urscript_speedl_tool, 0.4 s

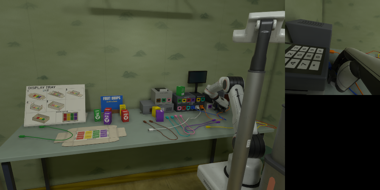R 715 574 1517, 3 91 42, 100 0 -6, 0, tips 25 58 154, 26 80 155, 9 62 98, -14 58 87, -30 56 79. Base. Camera 1391, 0 27 96, 100 -1 0

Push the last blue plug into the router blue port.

speedl(in_tool([-0.036, -0.004, -0.018, -0.06, -0.01, 0.09]), a=5)
rq_move(255)
set_thumb([0.000, 0.000, 0.000])
set_index([0.000, 0.000, 0.000])
set_middle([0.000, 0.000, 0.000])
set_ring([0.000, 0.000, 0.000])
set_little([0.000, 0.000, 0.000])
set_base([0.000, 0.000, 0.000])
